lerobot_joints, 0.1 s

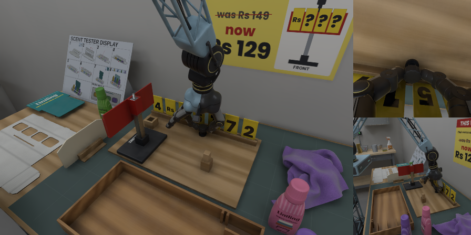R joints 33 47 22 105 -16 23 -117, 737 -160 898, 18 11 -98, -39 92 3, 25, tips 0 -25 175, 30 117 163, 0 23 177, -30 113 167. Torso joints 574. Camera 262 -505 1349, 58 58 -57, 68 -73 -5
{"j1.pos": 33.5, "j2.pos": 46.7, "j3.pos": 21.9, "j4.pos": 104.6, "j5.pos": -16.2, "j6.pos": 23.5, "j7.pos": -117.3, "grip.pos": 16, "thumb_x.pos": 0.0, "thumb_y.pos": -24.6, "thumb_z.pos": 175.4, "index_x.pos": 30.3, "index_y.pos": 117.0, "index_z.pos": 163.0, "middle_x.pos": 0.0, "middle_y.pos": 23.4, "middle_z.pos": 177.2, "ring_x.pos": -30.3, "ring_y.pos": 112.7, "ring_z.pos": 166.9, "t1.pos": 574.4}

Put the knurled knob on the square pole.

{"j1.pos": 34.0, "j2.pos": 45.5, "j3.pos": 22.6, "j4.pos": 104.8, "j5.pos": -15.9, "j6.pos": 24.5, "j7.pos": -117.4, "grip.pos": 7, "thumb_x.pos": 0.0, "thumb_y.pos": -6.6, "thumb_z.pos": 168.7, "index_x.pos": 30.3, "index_y.pos": 109.1, "index_z.pos": 168.4, "middle_x.pos": 0.0, "middle_y.pos": -3.8, "middle_z.pos": 166.1, "ring_x.pos": -30.3, "ring_y.pos": 109.6, "ring_z.pos": 169.0, "t1.pos": 574.6}
